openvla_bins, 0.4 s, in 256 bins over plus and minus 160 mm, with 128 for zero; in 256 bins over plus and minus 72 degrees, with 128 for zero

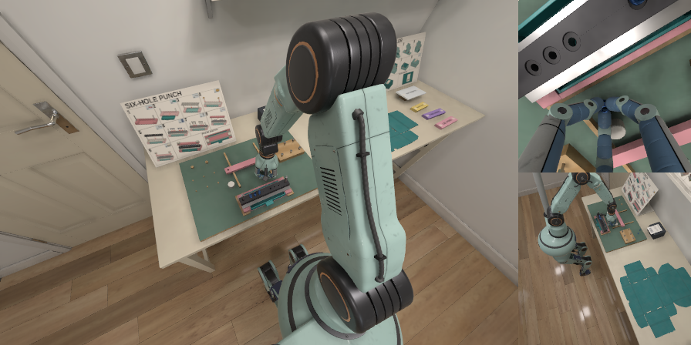R 29 13 778, -1 56 83, -82 -47 31, 5, tips 0 -10 146, 9 5 147, -10 5 146. Base. Head -26 56. Camera 1469, 0 -56 -83

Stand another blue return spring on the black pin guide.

144 125 87 127 128 128 0 128 128 128 128 128 128 128 128 128 128 128 128 128 128
